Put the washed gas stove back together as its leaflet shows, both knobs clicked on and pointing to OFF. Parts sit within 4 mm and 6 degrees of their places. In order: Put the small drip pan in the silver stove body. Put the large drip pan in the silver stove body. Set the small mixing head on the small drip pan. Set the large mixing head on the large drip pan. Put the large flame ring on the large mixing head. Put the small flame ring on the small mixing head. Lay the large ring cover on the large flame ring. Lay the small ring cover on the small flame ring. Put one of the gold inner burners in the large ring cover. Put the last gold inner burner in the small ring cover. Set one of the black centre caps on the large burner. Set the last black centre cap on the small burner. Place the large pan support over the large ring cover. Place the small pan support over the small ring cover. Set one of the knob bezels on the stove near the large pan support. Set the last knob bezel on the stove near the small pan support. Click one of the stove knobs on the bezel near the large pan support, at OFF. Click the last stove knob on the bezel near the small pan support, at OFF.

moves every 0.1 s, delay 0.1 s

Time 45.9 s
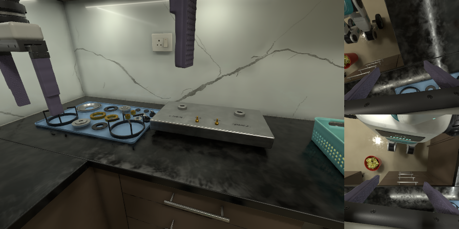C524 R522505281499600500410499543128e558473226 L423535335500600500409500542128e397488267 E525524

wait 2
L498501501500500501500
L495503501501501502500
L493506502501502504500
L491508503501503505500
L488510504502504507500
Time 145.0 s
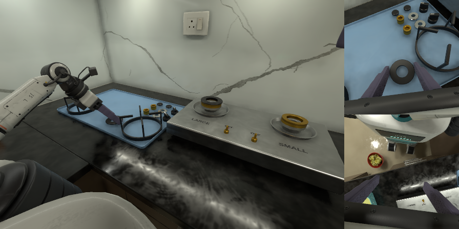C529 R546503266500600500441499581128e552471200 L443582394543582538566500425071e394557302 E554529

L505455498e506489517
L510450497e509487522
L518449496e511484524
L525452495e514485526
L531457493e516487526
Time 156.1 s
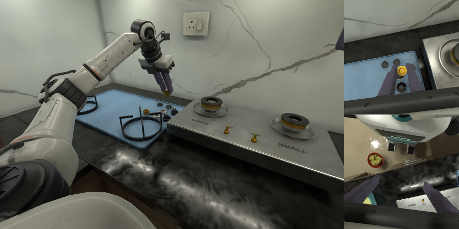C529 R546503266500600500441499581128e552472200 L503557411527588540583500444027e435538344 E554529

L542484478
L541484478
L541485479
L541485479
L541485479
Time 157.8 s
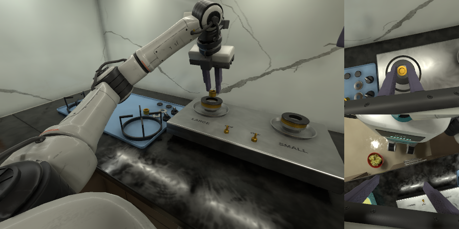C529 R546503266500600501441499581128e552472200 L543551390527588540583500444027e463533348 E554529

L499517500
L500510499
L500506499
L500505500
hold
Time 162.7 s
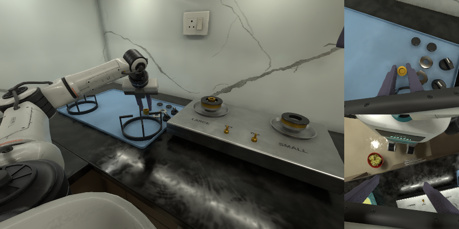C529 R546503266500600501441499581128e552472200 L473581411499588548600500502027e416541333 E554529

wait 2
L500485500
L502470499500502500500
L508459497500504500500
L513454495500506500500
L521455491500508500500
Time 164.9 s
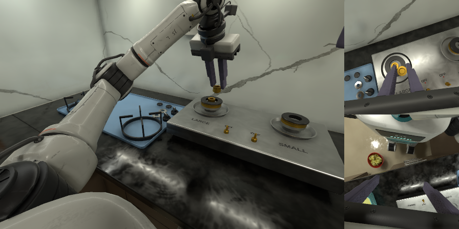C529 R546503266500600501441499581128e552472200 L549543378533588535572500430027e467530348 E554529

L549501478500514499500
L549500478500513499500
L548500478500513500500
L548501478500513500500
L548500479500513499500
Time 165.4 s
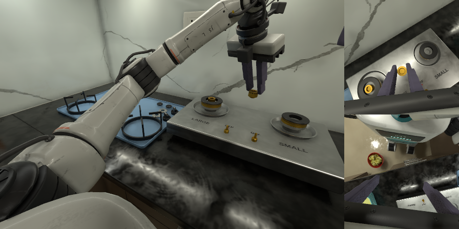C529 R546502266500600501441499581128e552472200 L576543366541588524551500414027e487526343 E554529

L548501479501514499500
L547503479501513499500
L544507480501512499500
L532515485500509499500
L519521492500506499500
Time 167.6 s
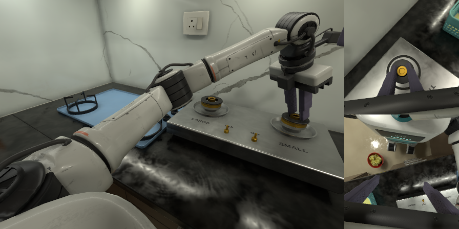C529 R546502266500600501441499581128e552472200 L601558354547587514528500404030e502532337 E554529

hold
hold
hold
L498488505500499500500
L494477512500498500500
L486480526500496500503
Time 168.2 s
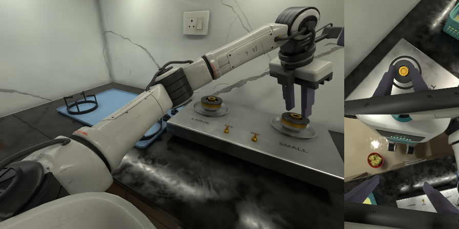C529 R546502266500600501441499581128e552472200 L600553357547587514529500404040e503529337 E554529

L479492539500494500500
L474501546500492500500
L473505546500492500500
L471507545500492500500
L469508543500492500500
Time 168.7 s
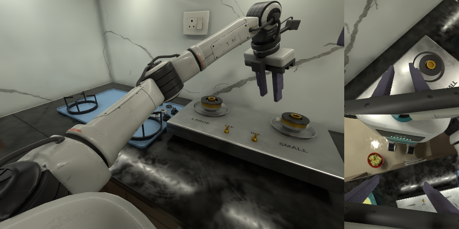C529 R546502266500600501441499581128e552472200 L586552380544587520542500409043e495528341 E554529

L467507542501492500500
L466506540501491500500
L464507538500491500500
L462507537500492500500
L460507535500492501500
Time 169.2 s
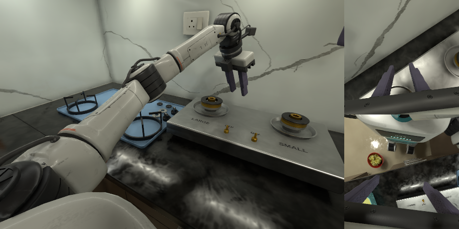C529 R546502266500600501441499581128e552472200 L567556402541587527556500417043e484530345 E554529

L459507533500491501500
L457508531500491500500
L456508529500491500500
L454507526500492500500
L453507524501492500500
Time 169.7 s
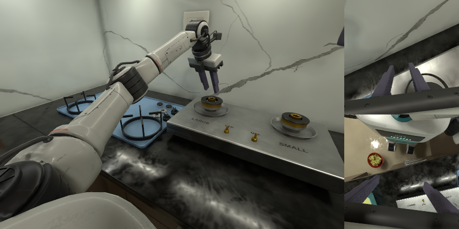C529 R546502266500600501441499581128e552472200 L543561419535588533569500427043e471533348 E554529

L452507522501492500500
L452507520500492500500
L451507517499492500500
L450507515500491500500
L449506513500492501500
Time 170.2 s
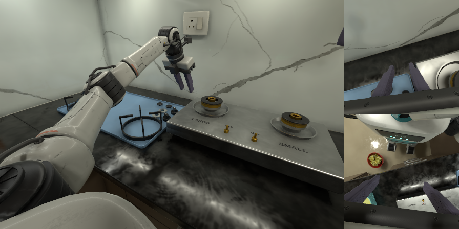C529 R546502266499600501441499581128e552472200 L516564429530587539579500439043e454537348 E554529

L449507512500492501500
L450510509500492500500
L452514507500493500500
L464518505500495500500
L478521503500496500500
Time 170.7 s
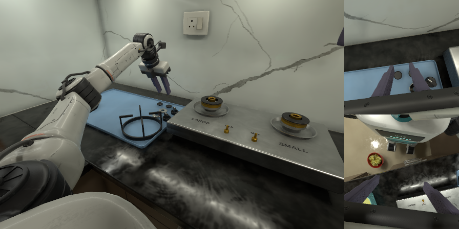C529 R546502266500600501441499581128e552472200 L490571434524587542587500450043e439540345 E554529

L490515501
hold
hold
hold
L501509500
L501518500
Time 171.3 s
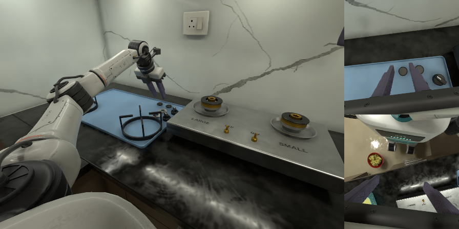C529 R546502266500600501441499581128e552472200 L488575434524587543588500452043e436541344 E554529

L500521500
L500517500
L500512500
L500507500
L500503500
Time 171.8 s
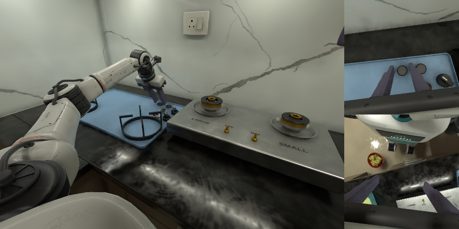C529 R546502266500600501441499581128e552472200 L488584434523587543588500452043e433543343 E554529

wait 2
L500500500500500500460
L500500500500500500460
L500500500500500500460
hold
L500500500500500500467
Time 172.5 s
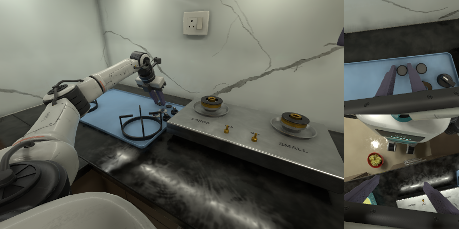C529 R546502266500600501441499581128e552472200 L488585434523587543588500452029e433543343 E554529

hold
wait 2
L501486499
L504472497
L511464491
L519463485
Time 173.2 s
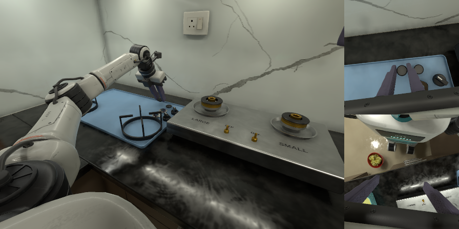C529 R546502266500600500441499581128e552472200 L490575432524587543588500452029e436541344 E554529

L526468480
L531473476
L534478473
L536482471
L537484471e516493504
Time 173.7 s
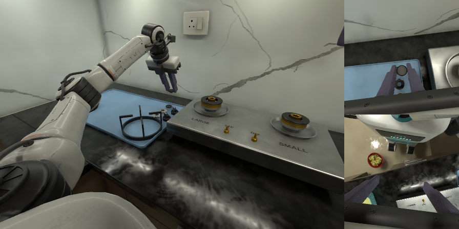C529 R546502266500600500441499581128e552472200 L507560419523587543588500452029e443539346 E554529

L536484472e518491504
L536483471
L536484471
L536484471
L536484471
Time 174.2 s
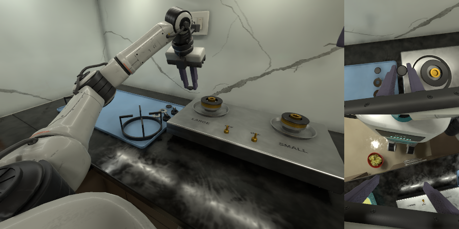C529 R546503266500600500441499581128e552472200 L527551403523587543588500452029e454534348 E554529

L536488471
L535494473
L525507481
L514517489
L506514495
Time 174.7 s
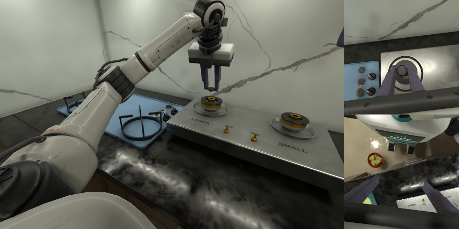C529 R546503266500600501441499581128e552472200 L542552391523587543588501452029e465533348 E554529

hold
hold
hold
L499505501
L499509500
L499509500
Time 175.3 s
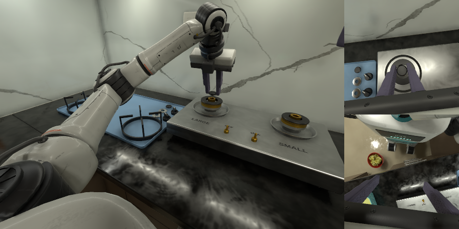C529 R546503266500600501441499581128e552472200 L543554390523587543588500452029e464535349 E554529

L500508500
L500507500
L500506500
hold
hold
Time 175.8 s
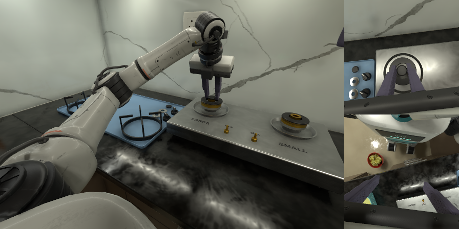C529 R546503266500600501441499581128e552472200 L543558390524587543588500452029e463536349 E554529

hold
L500500500
L500498500499500500514
hold
hold
hold
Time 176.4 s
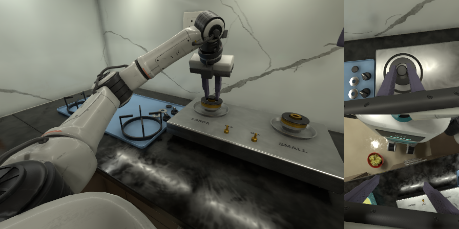C529 R546503266500600501441499581128e552472200 L543557390524588542588499452030e463536349 E554529

hold
hold
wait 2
L497487503500499501500
L491476508500497501500
L479482518501494500500
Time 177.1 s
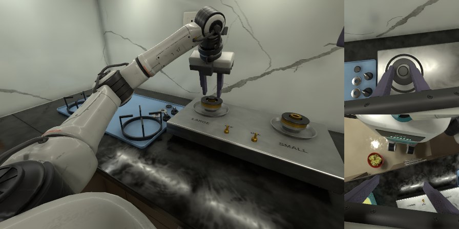C529 R546503266500600501441499581128e552472200 L541552392522588543589500454043e464534348 E554529

L467497528501491499500
L460507533500489500500
L460511534500489500500
L461512533500490500500
L460513533500489500500
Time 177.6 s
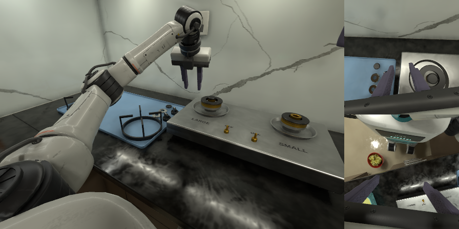C529 R546503266500600501441499581128e552472200 L520555409514588546596500471043e455535348 E554529

L461515533500489500500
L463518532501490500500
L466525528501490500500
L471531523500491500500
L481532516500494501500
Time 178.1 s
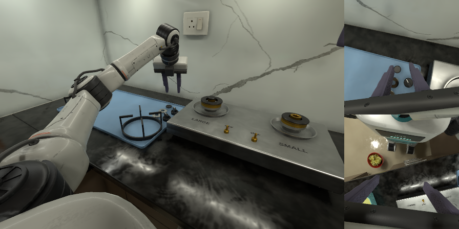C529 R546503266500600501441499581128e552472200 L501567425505588548599500490043e447539347 E554529

L491529508501496500500
L497517502501498500500
L499505500
L500500500
hold
L500502500
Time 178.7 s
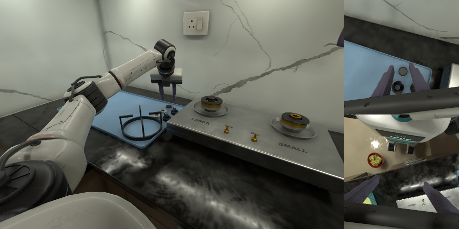C529 R546503266500600501441499581128e552472200 L499575427503587549600500493043e444542347 E554529

L501509500
L501517500e496502499
L500519500e494502499
L500517500e495502499
L500512500
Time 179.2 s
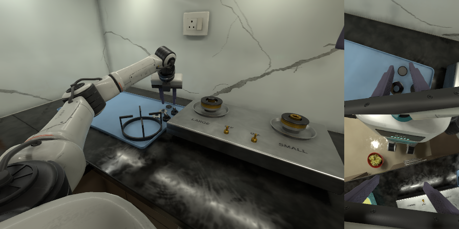C529 R546503266500600501441499581128e552472200 L499582427503587549600500493043e442543346 E554529

L500507500
L500503500
L500501500
hold
L500500500500500500460
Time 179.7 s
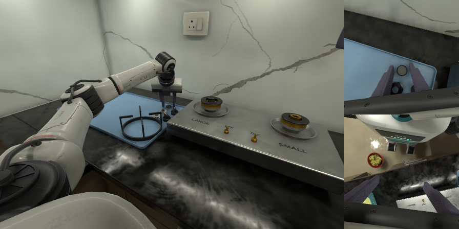C529 R546503266500600501441499581128e552472200 L499585427503587549600500493043e442544346 E554529

L500500500500500500460
L500500500500500500460
hold
L500500500500500500460
L500500500500500500490
L500500500500500500490
L500500500500500500490
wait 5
L500484499500501500500
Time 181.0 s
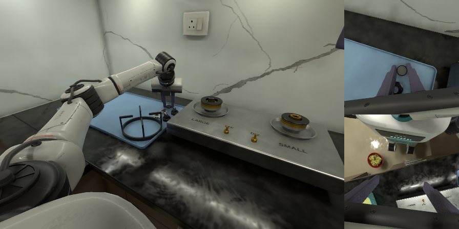C529 R546503266500600501441499581128e552472200 L499585427503587549600500493029e442544346 E554529

L502467498500502500500
L507455495500503500500
L513452492500505500500
L521453486500506500500
L528458481500508500500
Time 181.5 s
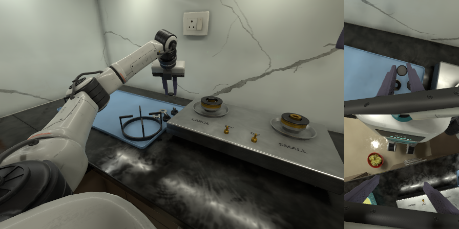C529 R546503266500600500441499581128e552472200 L505562423508587548599500485029e449538347 E554529

L534465476500509501500
L539472473500509500500
L542479471500510500500
L544484470500510500500
L545488469500510500500e522490499
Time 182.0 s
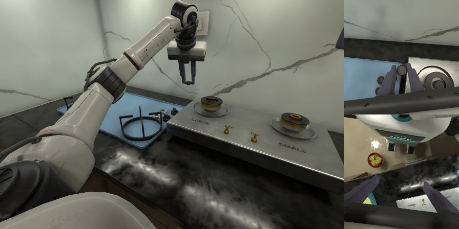C529 R546503266500600500441499581128e552472200 L526548408515587546595500468029e461532348 E554529

L545492468500511500500
L545495468500511500500
L546498467499510499500
L546500467499510499500
L546500468500511500500
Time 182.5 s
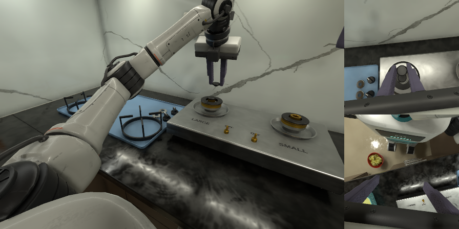C529 R546503266500600500441499581128e552472200 L551545390524587542586500450029e475529347 E554529

L546500468500511500500
L546500467500511500500
L546501467500511499500
L546501468500511499500
L545501468500511500500
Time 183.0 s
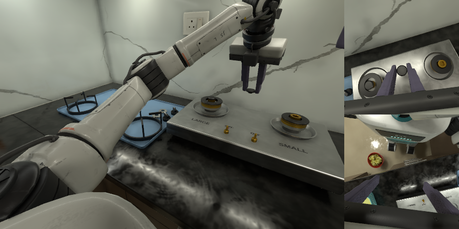C529 R546503266500600500441499581128e552472200 L577546373532588536574500433029e492527342 E554529

L546500467500510500500
L545502467500510499500
L542507470500510499500
L531516478500508499500
L519522487500505499500
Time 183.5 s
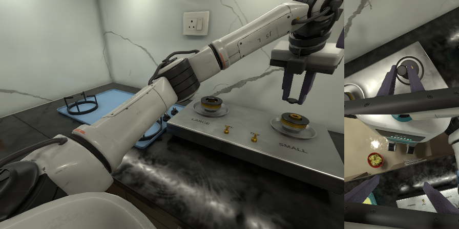C529 R546503266500600501441499581128e552472200 L599549356538588529561500421029e507526333 E554529

L508515495
L502505499500501500500
hold
hold
L499504500
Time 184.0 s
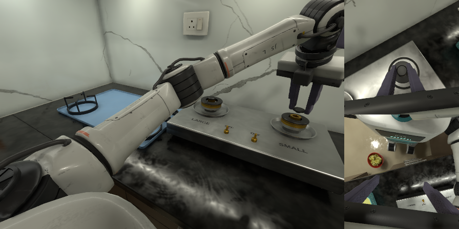C529 R546503266500600501441499581128e552472200 L601553355539588529559500419029e508528333 E554529

L499508499
L499510500
L500508500
L500507500
L500506500
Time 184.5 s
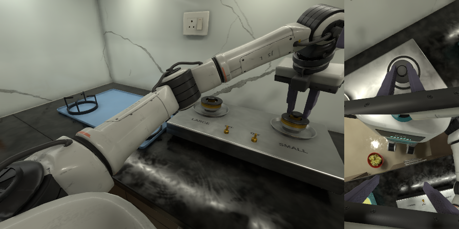C529 R546503266500600501441499581128e552472200 L601558355539588529559500419029e507531335 E554529

hold
L500502500
hold
hold
L500500500
L500499500500500500514
L500498500
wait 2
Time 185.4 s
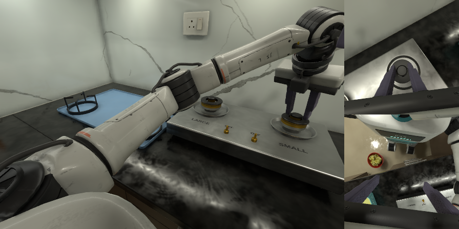C529 R546503266500600501441499581128e552472200 L601557355539587529559500419043e506531335 E554529

hold
hold
L497487501
L490475502500501500491
L474477503500503500500
L459487506500503500500
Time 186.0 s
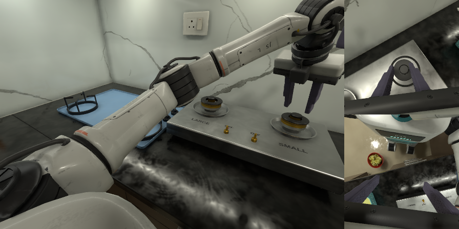C528 R546503266500600501441499581128e552472200 L595550355540587528557500418043e503528337 E554529

L451496508500503500500
L449502508499504501500
L449505508499504501500
L449505508499504501500
L449504507499504501500
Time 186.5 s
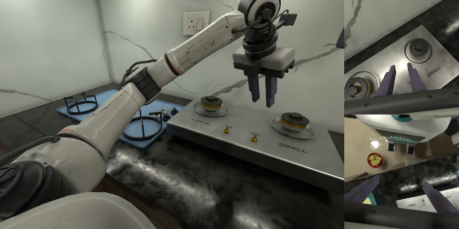C529 R546503266499600501441499581128e552472200 L568550360543587525552500414034e478533347 E554529

L449504507499504501500
L449504508500504501500
L449504508500505501500
L449504507499505501500
L449505507499504501500
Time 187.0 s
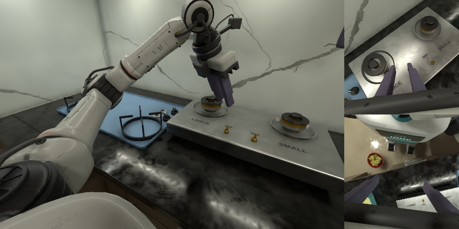C529 R546503266499600501441499581128e552472200 L540551364544587522544500410034e451538348 E554529

L450504508499504501500
L450504508499504501500
L449504507500504501500
L449503507500504501500
L450503508500504501500
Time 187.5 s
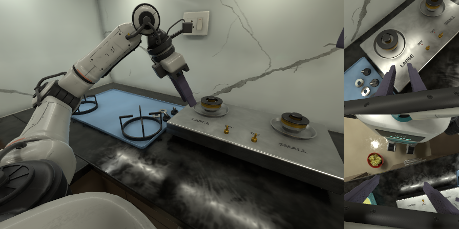C529 R546503266499600501441499581128e552472200 L513553368545587519537500407034e424540338 E554529

L450504508499504501500
L450503508499504500500
L450503508500503500500e470502474
L450504508500503501500
L450504507500504501500
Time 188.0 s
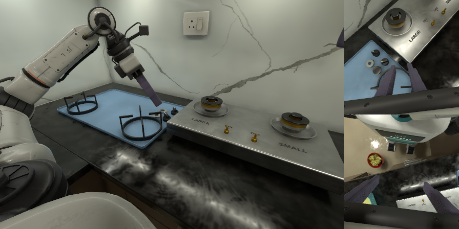C529 R546503266499600501441499581128e552472200 L485555372547587515531500405034e406540324 E554529

L451507507500504501500
L454510507500504501500
L466517506
L479521504500501500500
L490514501
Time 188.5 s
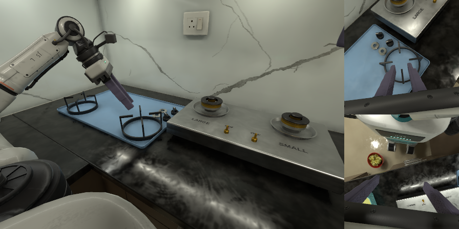C529 R546503266500600501441499581128e552472200 L464562376547587512525500403034e397541312 E554529

hold
L500500500500500501500
hold
L500502500e501502502
L500508500e499504499
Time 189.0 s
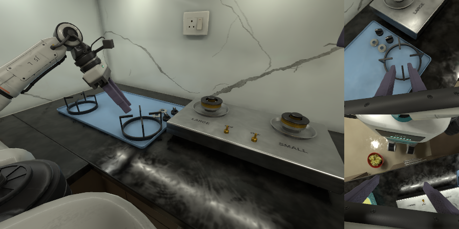C529 R546503266500600501441499581128e552472200 L463564376547587512525500403034e397541312 E554529

L500514500
L500517500
L500517500
L500512500
L500507500
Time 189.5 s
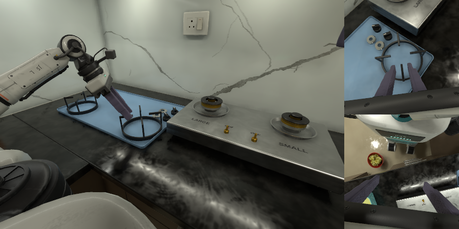C529 R546503266500600501441499581128e552472200 L463572376547587512525500403034e395542309 E554529

hold
L500501500
L500500500500500500466
hold
hold
hold
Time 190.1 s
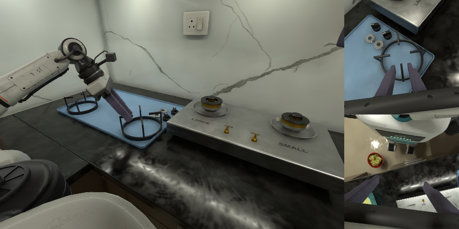C529 R546503266500600501441499581128e552472200 L463572376547587512525500403016e395542308 E554529

hold
hold
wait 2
L501485502
L504469506
L512461516
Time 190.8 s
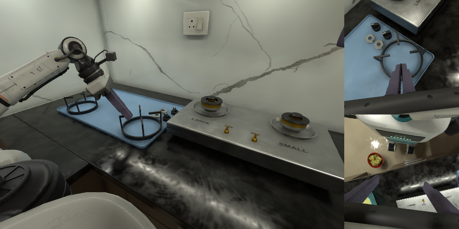C529 R546503266500600500441499581128e552472200 L463568376546588512525500403005e397541312 E554529

L519460527
L527464533
L533470534
L537474533
L541476530e557497535
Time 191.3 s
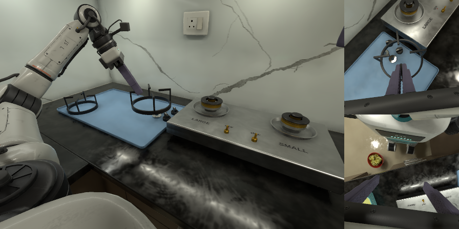C529 R546503266500600501441499581128e552472200 L476550391546588511525499403005e421539336 E554529

L545476523501501499500
L548474516
L550475508
L550475500e535480506
L550477491e524482501
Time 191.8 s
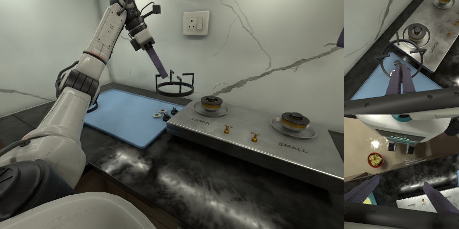C529 R546503266500600500441499581128e552471200 L502538400546588510524499403005e448531346 E554529

L549481484e520486500
L548489478
L544498474
L535516476
L523531482
